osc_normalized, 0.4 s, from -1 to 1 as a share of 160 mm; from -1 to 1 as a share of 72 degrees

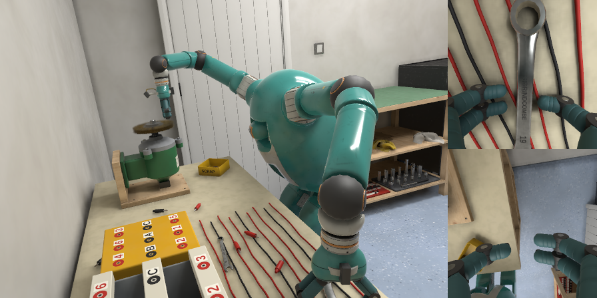R 469 -270 1016, 0 -1 -100, -9 -100 1, 27, tips 0 -23 130, 12 22 131, -12 22 131. L 336 758 799, 7 0 -100, -94 33 -6, 37, tips 0 27 128, 12 -27 130, -12 -26 130. Base. Camera 613 1166 1282, -25 -92 -29, -95 29 -12

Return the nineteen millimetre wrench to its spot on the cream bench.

[0.000, 0.000, 0.000, 0.000, 0.000, 0.000, 0.56, 0.000, 0.000, 0.000, 0.000, 0.000, 0.000, 0.000, 0.000, 0.000, -0.003, -0.003, 0.007, 0.000, 0.000, 0.000, 0.38, 0.000, 0.003, 0.008, 0.000, 0.000, 0.000, 0.000, 0.000, 0.000, 0.000, 0.000, 0.000]
